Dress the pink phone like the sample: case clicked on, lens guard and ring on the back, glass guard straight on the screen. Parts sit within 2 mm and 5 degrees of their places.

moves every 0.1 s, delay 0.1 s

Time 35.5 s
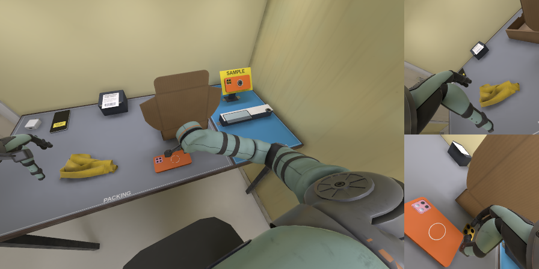C550 R484628338500600500469500595013t514521591i514556592m505538554e564604314 L401590301500600500543500410080t513510603i518411604m503410605e370546217

R453501484
R462507487e465498497
R477518492
R490524496
R498524498
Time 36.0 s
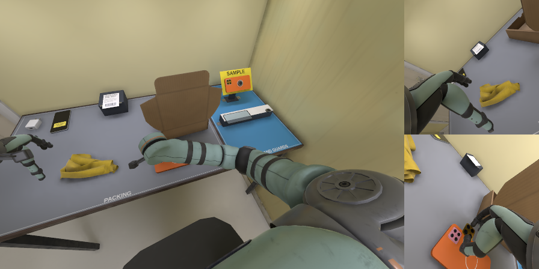C550 R462633331501600500469500595013t514521591i514556592m505538554e543606312 L401591301500600500543500410080t513510603i518411604m503410605e371546217

R501517500
R502507500
hold
hold
hold
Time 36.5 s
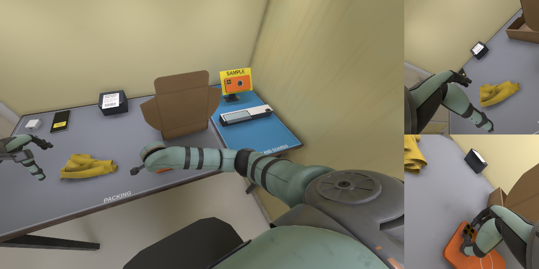C550 R461641331500600500468500595013t514521591i514556592m505538554e543607311 L401591301500600500543500410080t513510603i518411604m503410605e371546217

hold
hold
hold
hold
hold
R502499500
hold
R502498500
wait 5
R501502500
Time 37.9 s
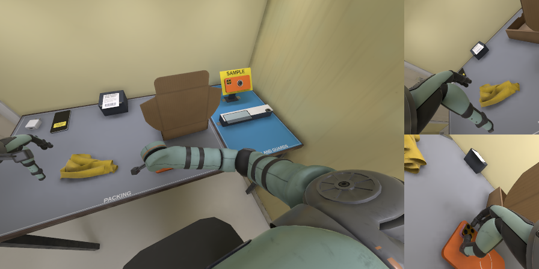C550 R461641331500600500468500595013t514521591i514556592m505538554e543607311 L401591301500600500543500410080t513510603i518411604m503410605e371546217

R502505500500499500500
R502504500
R501503500
hold
hold
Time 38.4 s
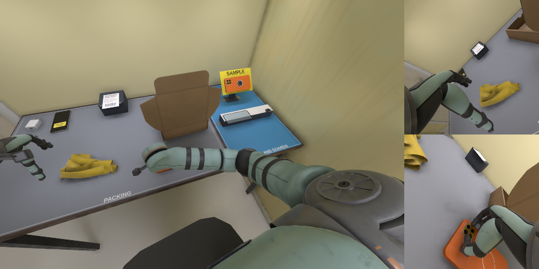C550 R461643332500600500468500595013t514521591i515556592m505538554e544607311 L401590301500600500543500410080t513510603i518411604m503410605e370547217

hold
hold
hold
R501499500
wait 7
Rt500502499i501496498
Rt500501500i500499500
Rt500499500i500501500
Rt500498500i500502500
Rt500497500i500503500
Rt499497500i499504500
Rt499497500i499504500
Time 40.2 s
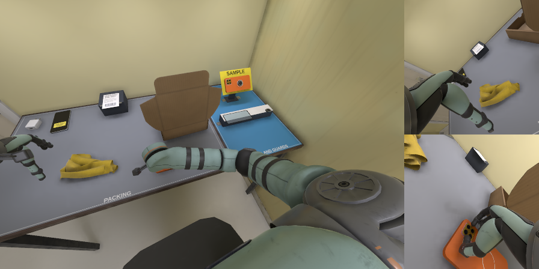C550 R461643332500600500468500595016t514519591i515557591m505538554e544607311 L401591301500600500543500410080t513510603i518411604m503410605e371547217

hold
Ri500503500
Ri500502501
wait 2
R501497499
R501496499t501503500i500498501m500499509
R501496499t501505500i500495500
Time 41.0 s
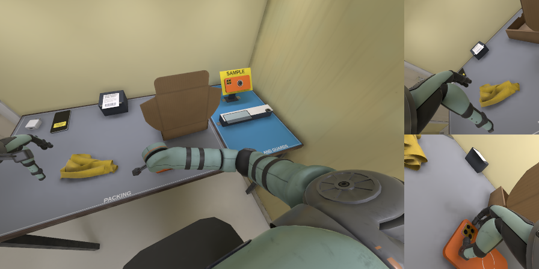C550 R461642332500600500468500595020t513517591i514561592m505538554e544607311 L401591301500600500543500410080t513510603i518411604m503410605e371546217

Ri501494500
Rt500504500i500494500m500500502
Ri501495500
R501500500
R501501500t500502500
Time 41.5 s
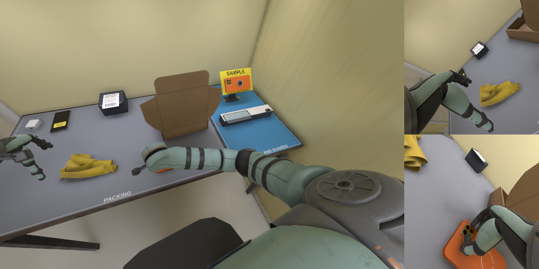C550 R461642331500600500468500595010t514522591i514554592m505536562e544607311 L401591301500600500543500410080t513510603i518411604m503410605e371546217

R502502500t500503500
R502503499
R502504499t500500499i500498499
R501505499t500501499i500496499m500500498
Rt500501499m500500497
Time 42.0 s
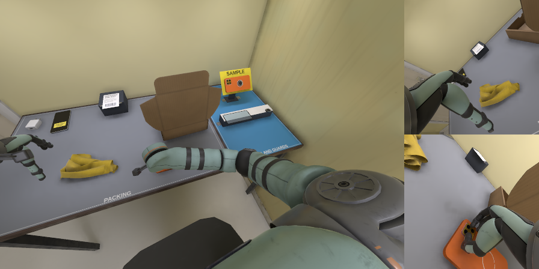C550 R461643332500600500468500595006t514525590i515551590m505536562e544607311 L401591301500600500543500410080t513510603i518411604m503410605e370547217

hold
Rt501502500m500500497
Rm500500497
R502503499
Rm500500497
